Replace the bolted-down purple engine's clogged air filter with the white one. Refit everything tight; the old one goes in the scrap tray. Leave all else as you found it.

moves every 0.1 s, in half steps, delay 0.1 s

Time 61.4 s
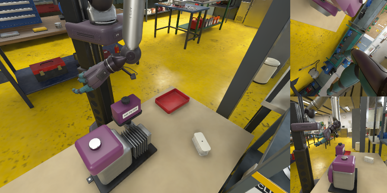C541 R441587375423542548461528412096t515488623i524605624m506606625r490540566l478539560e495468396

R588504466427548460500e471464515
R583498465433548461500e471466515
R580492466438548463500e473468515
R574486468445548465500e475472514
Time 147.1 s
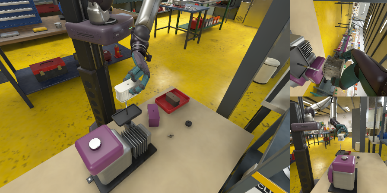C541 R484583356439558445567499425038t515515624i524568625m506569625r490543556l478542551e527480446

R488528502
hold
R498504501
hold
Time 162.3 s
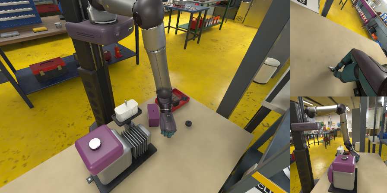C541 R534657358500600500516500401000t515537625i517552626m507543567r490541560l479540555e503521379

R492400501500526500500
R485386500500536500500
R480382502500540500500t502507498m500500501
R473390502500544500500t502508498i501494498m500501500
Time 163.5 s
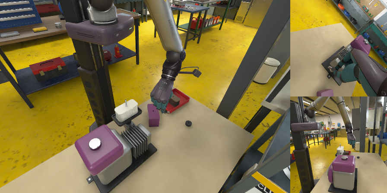C541 R519610358501600500444500417000t515538624i517553625m507544564r490543556l478542552e491480383

R451440503500546500500
R444440503500546500500
R439442505500544500500
R430442505501544502500
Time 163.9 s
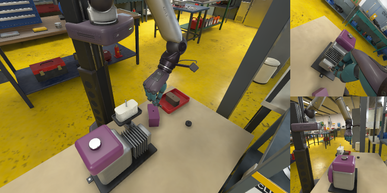C541 R510599359501600499423500436000t515538624i517553625m507544564r490543556l478542552e484472385

R422444506503544501500e444456507
R409444506502546499500e436454510
R397450506500544500500e433454513
R393464507500540500500t502507498i501492498m500501499l500500499e439460513
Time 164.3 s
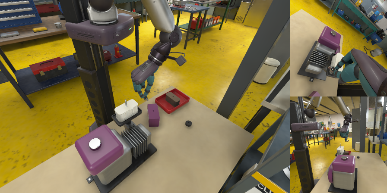C541 R495590360501600500409500459000t515538624i517553625m507544564r490543556l478542552e474464387

R399482507501532502500t501506498i500493498e450474508
R428506504501524502500t501504499i500495499m500500501r500499501l501499501
R457522503500516500500m500499503r500499503l501499502
R482524504m500499504l501499503
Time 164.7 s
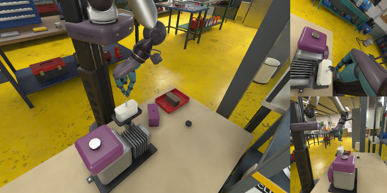C541 R481589360500600500403500475000t515538624i516553626m507545564r490542557l478541552e467461387

R492512502
hold
hold
R499500503494500508500
R501502502490500516500m500500501r500499501l500500501
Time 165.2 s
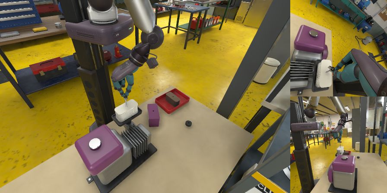C541 R480591361500600499403500476000t515537625i516552626m507544567r490542559l479540554e468462386

R503506503490500516500
R501506502493500511500
R499508503495500506500
R499508503
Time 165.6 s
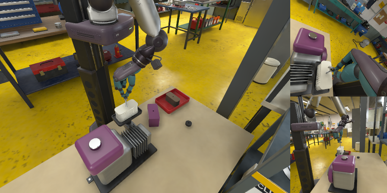C541 R480592360492600494403491476000t515537625i516552626m507544568r490541560l478540555e474465386

R499508503
R498506501
R498504501
hold
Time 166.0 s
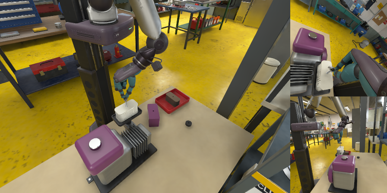C541 R480593361491599494403490476000t515537625i516552626m507544568r490541560l478540555e475466385

hold
hold
R498508501
R499516503
R499524503e506522486
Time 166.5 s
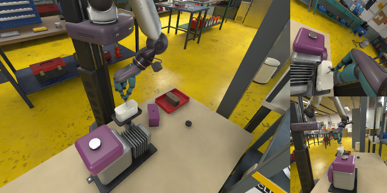C541 R480594360491599494403490476000t515537625i516552626m507544568r490541560l478540555e475467385

R499528503e507526483
R498528501
R498524501
R500518500
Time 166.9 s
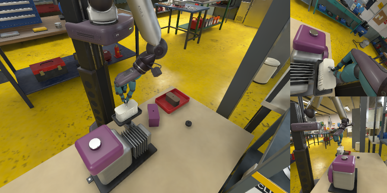C541 R480599360491599494403490476000t515537625i516552626m507544568r490541560l478540555e477471382

R501514502
hold
hold
R498500501
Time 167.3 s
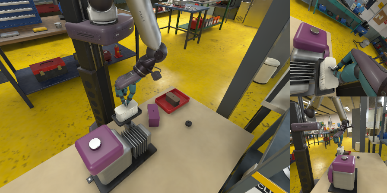C541 R480602360491599494403490476000t515537625i516552626m507544568r490541560l478540555e478473381

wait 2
Rt500503499i500498499
Rt501500500i500501500
Rt500498500i500502500
Rt500496500i499505500
Rt500490500i498515500m500500502r500500501l500500501
Rt500477499i498529498m500499504r500500502l500500502
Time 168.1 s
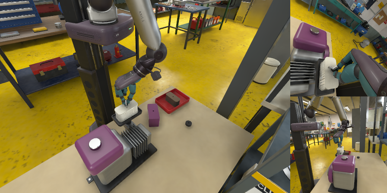C541 R480602360491599494403490476002t515533625i516555627m507544568r490541560l478540555e478473381

Rt500470499i499534497m500499505
Rt500475500i500529499r500500502l500500502
Rt500486500i500515500m500500503r500500502
Ri500505501r500500502
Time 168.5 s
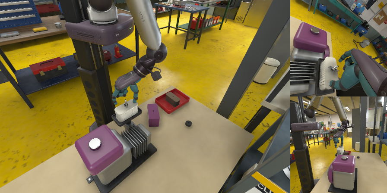C541 R480602360491599494403490476049t515503625i515591625m507543573r490541563l478540557e478473381

Rr500500502l501500501
Rr500500502
R499500498501496497500
R500500487506488494500r500499501l500499501
R500502479509482489500
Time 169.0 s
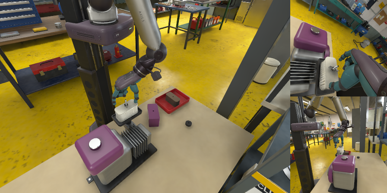C541 R481602360493600495404492474050t515502624i515591625m507543574r490541565l479540558e477472381

R500502475510478486500
R489502487509474489500
R471500507505466494500e473480507
R449498518501460497500
